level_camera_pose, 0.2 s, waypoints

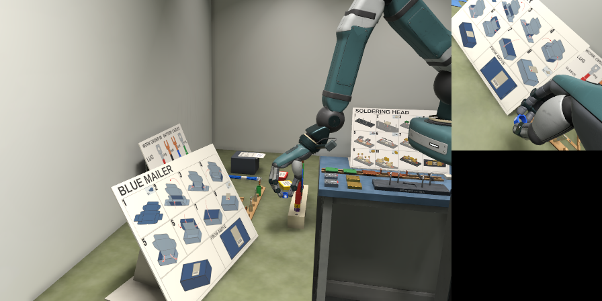R 170 377 1010, -1 99 -10, -99 0 11, 10, tips 15 34 124, 24 61 125, 6 59 125. Base. Camera 1339, 0 25 97, 100 0 0
R542594502499599490401500511010t500500500i500500500m500500500 B500500500

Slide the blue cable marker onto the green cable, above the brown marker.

R546587513498599490402500520000t501511497i499496498m500495498
